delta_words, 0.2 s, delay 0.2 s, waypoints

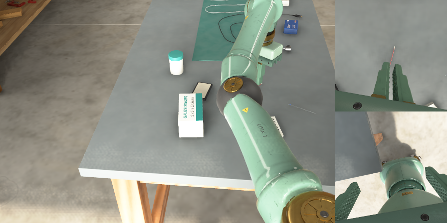R 425 505 533, 0 100 0, 99 0 -15, 110. L 203 623 870, 0 100 0, 70 0 -72, 7. Camera 657, -5 64 77, 100 7 0

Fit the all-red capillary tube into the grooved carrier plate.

R right 0 tipaway 0 L left 2 down 10 tipaway 0 open 1
